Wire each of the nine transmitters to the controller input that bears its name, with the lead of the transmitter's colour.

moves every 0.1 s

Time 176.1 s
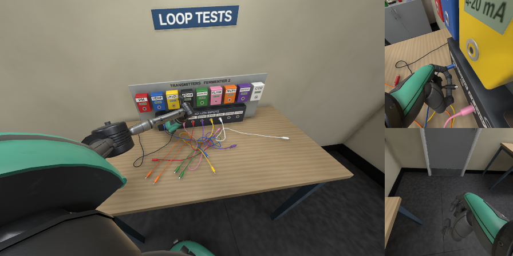C541 R642596253497589545594517471010t518529606i518565608m507543574r490540566l478539559e588591172 L468630400505590543598487515000t516464607i522444608m507454562r489457556l478458551e437569319 E532537

Lt505491495i496508495
Lt504492496i499508496
Li500507496
hold
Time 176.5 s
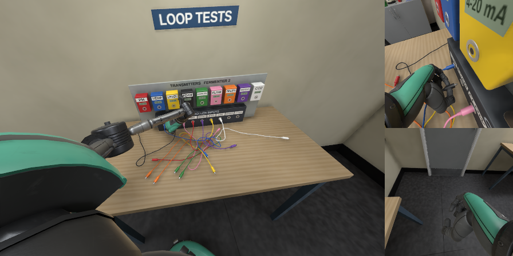C541 R642596253497589545594517471010t518529606i518565608m507543574r490540566l478539559e588591172 L468630400505590544598487515001t519465607i519444608m507454562r490457556l478458551e437569320 E532537

hold
L499500502500501500500
L498501504499502500500
L498501505
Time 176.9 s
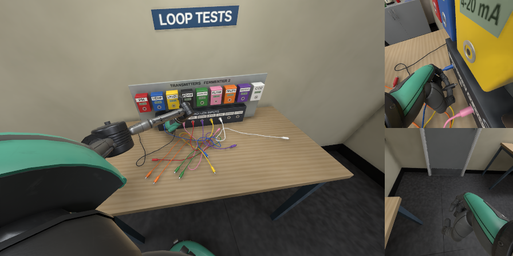C541 R642596253497589545594517471010t518529606i518565608m507543574r490540566l478539559e588591172 L467630401506590543598487514001t519465607i518444608m507454562r490457556l478458551e437568320 E532537

L499500505499501500500
L500500505
L500500505
L499500505
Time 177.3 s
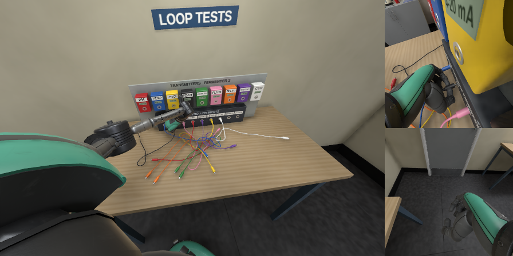C541 R642596253497589545594517471010t518529606i518565608m507543574r490540566l478539559e588591172 L467630403506591542598487513001t518465606i519444608m507454562r489457556l478458551e439568320 E532537

L499499505
L499499504t502491495i502508495
Lt503489494i502510494
Lt503487493i503512493
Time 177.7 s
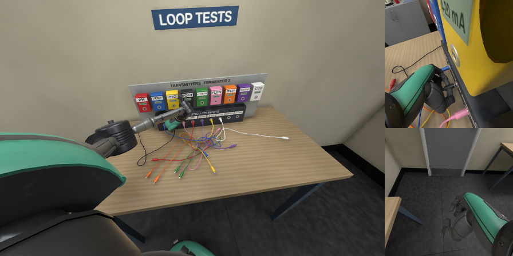C541 R642596254497589545594517471010t518529606i518565608m507543574r490540566l478539559e588591172 L467630404506590542598487513001t519465606i519444608m507454562r490457556l478458551e440568321 E532537

Lt503486492i503513492
Lt502484491i503514491
L499500502501500499500t503482490i504516490
L499500502504500500500
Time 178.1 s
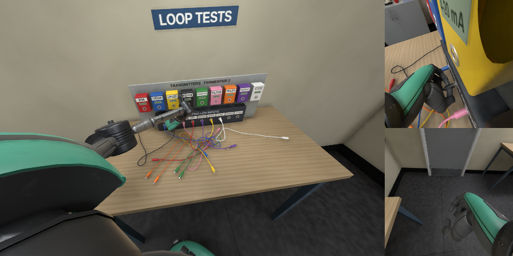C541 R642596254497589545594517471010t518529606i518565608m507543574r490540566l478539559e588591172 L467630404507590543598486513001t519465606i519444608m507454562r490457556l478458551e439568321 E532537

L500499503506499501500
L500499504506499501500
L500498506505499500500
L499498507
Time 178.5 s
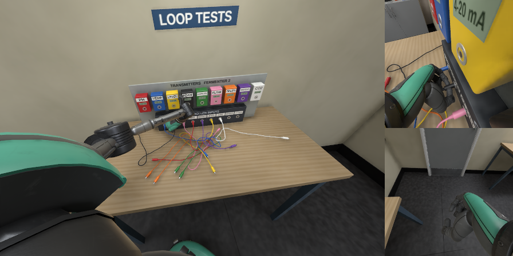C541 R642596254497589545594517471010t518529606i518565608m507543574r490540566l478539559e588591172 L467630405505587549598487513000t518464606i518443608m507454562r490457556l478458551e439569320 E532537

L500498507
L500498506
L501498507
L501499507
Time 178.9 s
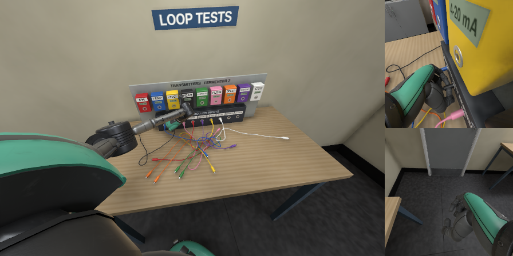C541 R642596254497589545594517471010t518529606i518565608m507543574r490540566l478539559e588591172 L467630407505587550598487513000t518464606i518443608m507454562r489457556l478458551e440569321 E532537

hold
hold
L500499502t504486493i504516490
L500499499t504489495i503513492
L500500497t503492497i502510494
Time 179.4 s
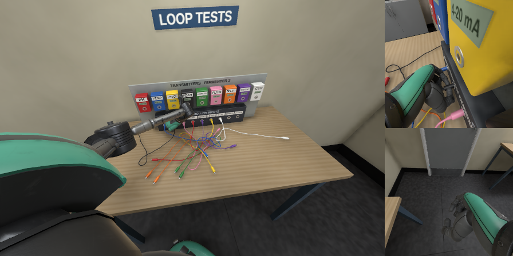C541 R642596253497589545594517471010t518529606i518565608m507543574r490540566l478539559e588591172 L467629406505586550598486513001t518464606i518443608m507454562r490457556l478458551e439569320 E532537

L501500496t503493497i502508495
L501499495t501495498i501507496
L501499495t500496498i501506497
L501499496
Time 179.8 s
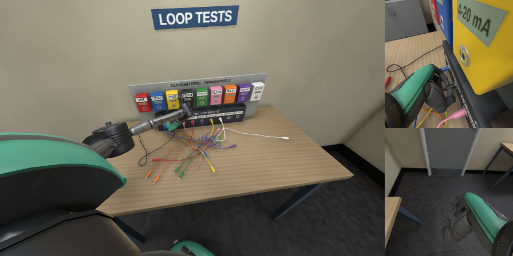C541 R642596253497589545594517471010t518529606i518565608m507543574r490540566l478539559e588591172 L467629404505586550598486513001t520465607i518443608m507454562r489457556l478458551e438569319 E532537

L501500497t499496498i501505497
Lm500501501l501500501
Lt499497498i501504497r500500501l501501501
Lt499498499i501503498
Lt500499500i500501500m500499500r500500499l500500499
Lt500501500i500499500m500499499r500500499
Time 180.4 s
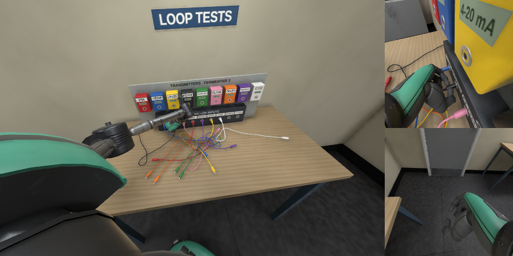C541 R642596253497589545594517471010t518529606i518565608m507543574r490540566l478539559e588591172 L467629404505586550598486513002t520466607i519443608m507455563r490457556l478458551e437569319 E532537

hold
Lt500502500i500498500
Lt500503500i499497500
Lt500506501i499493500m500501502r500500501l500501501
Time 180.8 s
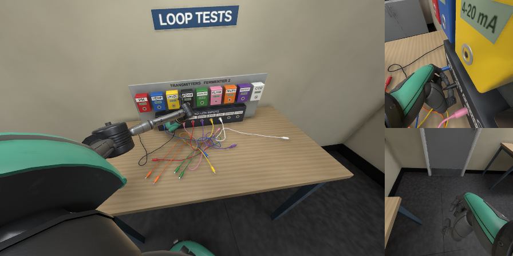C541 R642596253497589545594517471010t518529606i518565608m507543574r490540566l478539559e588591172 L467629404505586550598486513006t520468607i518440608m507454562r490457556l478458550e437569319 E532537

Lt498504500m500502506r500503503l501502505
Lt498501500m500502507r500501505l500501504
Lt498499499i500499500m500501507r500503505l500500504
L500498499m499500506r500500506l501501504
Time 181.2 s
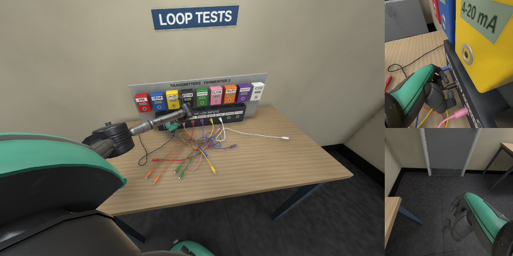C541 R642596253497589545594517471010t518529606i518565608m507543574r490540566l478539559e588591172 L467629404505586550598486513010t518471607i518435608m507457570r490459560l478460555e437569319 E532537

L500491494e492494501
L501483487500502501500r500499503l501501503
L502477482499508502500m500500501r500500502
L503476480497513503500
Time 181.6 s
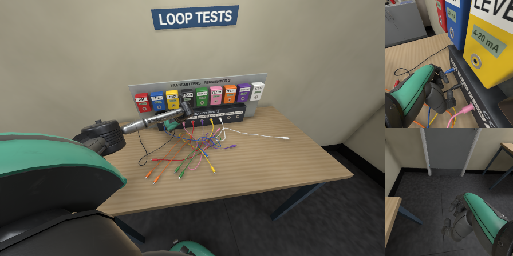C541 R642596253497589545594517471010t518529606i518565608m507543574r490540566l478539559e588591172 L468622398507587549599488506010t518470606i518435608m506457573r490460566l479461559e431566319 E532537

L504479483496516504500l500500501
L505485487496517504500
L505489491497517504500
L505491492497517504500
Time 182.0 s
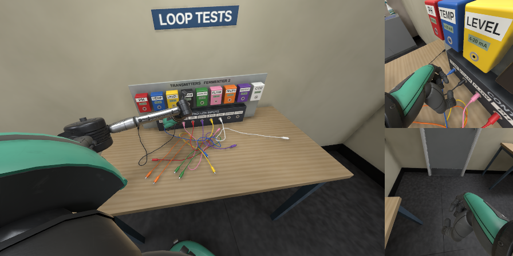C541 R642596253497589545594517471010t518529606i518565608m507543574r490540566l478539559e588591172 L470616392513590542598494482009t518470606i518435608m506457574r490460566l478461560e423563317 E532537

L506493493497517504500
L506494494498516504500
L505495495498514504500
L504496496499512504500
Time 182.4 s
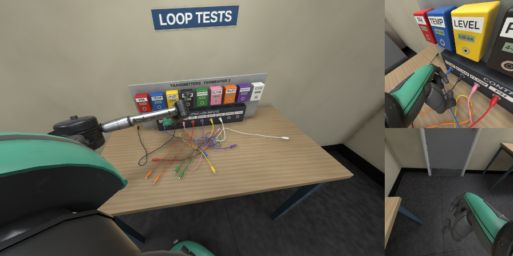C541 R642596253497589545594517471010t518529606i518565608m507543574r490540566l478539559e588591172 L473614390516592535592499461009t518470606i518435608m506457574r490460566l478461560e419560316 E532537

L504497496499509503500
L504498496499506502500
L503498498
L501499499500501500500
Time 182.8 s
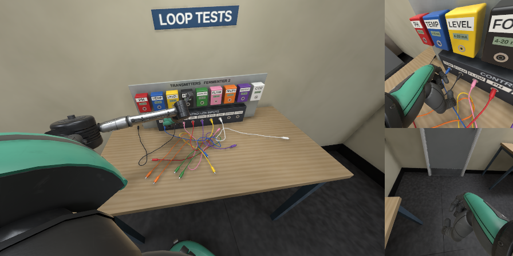C541 R642596253497589545594517471010t518529606i518565608m507543574r490540566l478539559e588591172 L474613388516593533589501455009t518470606i518435608m506457574r490460566l478461560e418559315 E532537

hold
L500500500
hold
B504495500
B511487500
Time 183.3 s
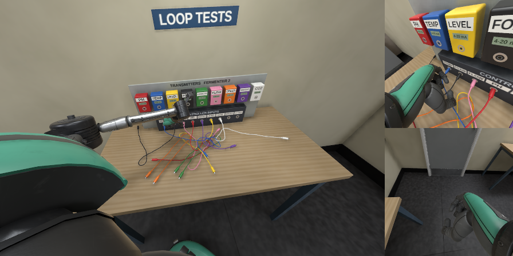C541 R642595254498589545594517471010t518529606i518565608m507543574r490540566l478539559e588591172 L474613388517593533589500454009t518470606i518435608m506457574r490460566l478461560e418559315 E532537

B520477500
B528469499
B534462499
B538457499
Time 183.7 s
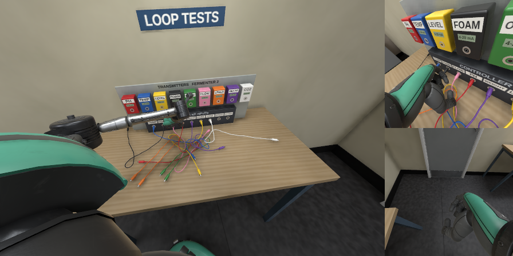C541 R642596253497589545594517471010t518529606i518565608m507543574r490540566l478539559e585591171 L474613388517593533589500454009t518470606i518435608m506457574r490460566l478461560e414559315 E532537

B540454500
B540454500
B539456500
B536459499
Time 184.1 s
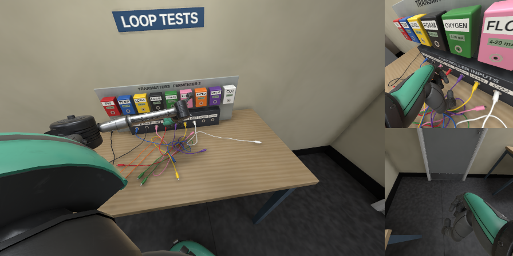C541 R641596253497589545594517471010t518529606i518565608m507543574r490540566l478539559e584591171 L474613388516593533589501454009t518470606i518435608m506457574r490460566l478461560e414559315 E532537

B532464499
B525471499
B518479500
B510488500
